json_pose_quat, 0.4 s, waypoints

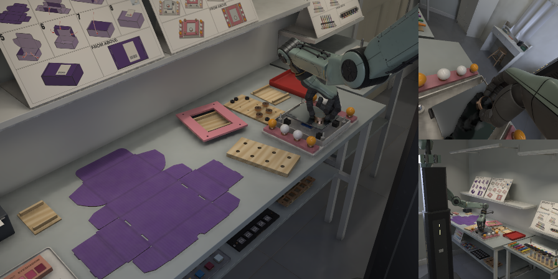R -210 -473 873, 0 -2 -100, -50 86 -1, 33, tips 19 32 148, 30 83 149, 8 84 150, -14 52 67. Base. Camera 918 174 1623, -56 -61 -57, -73 68 -2
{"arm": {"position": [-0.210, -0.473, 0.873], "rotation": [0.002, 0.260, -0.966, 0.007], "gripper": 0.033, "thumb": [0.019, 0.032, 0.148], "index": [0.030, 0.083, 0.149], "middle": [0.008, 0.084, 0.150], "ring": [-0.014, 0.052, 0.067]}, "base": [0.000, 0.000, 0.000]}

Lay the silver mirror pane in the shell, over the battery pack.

{"arm": {"position": [-0.211, -0.474, 0.857], "rotation": [0.005, 0.264, -0.964, 0.010], "gripper": 0.018, "thumb": [0.021, 0.057, 0.140], "index": [0.029, 0.070, 0.146], "middle": [0.008, 0.073, 0.146]}}
